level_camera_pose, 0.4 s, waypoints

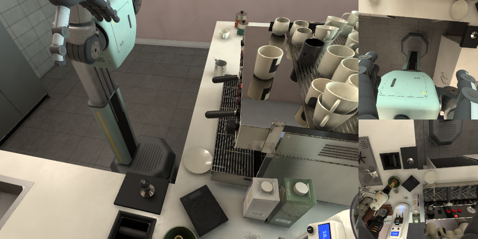R -215 220 450, 0 100 1, 23 0 97, 126, tips 0 -103 125, 23 100 130, 0 100 130, -23 100 130. L -90 209 856, 0 100 0, -23 0 -97, 126, tips 0 76 145, 23 -74 147, 0 -74 147, -23 -74 147. Camera 844, -4 74 67, 100 5 0
R446555363500600501523500597126t500500500i500500500m500500500r500500500 L478552464500600500477500403126t500500500i500500500m500500500r500500500

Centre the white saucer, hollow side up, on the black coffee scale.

R438564360480598502520502598126t500505504i500495503m500495503r500495503
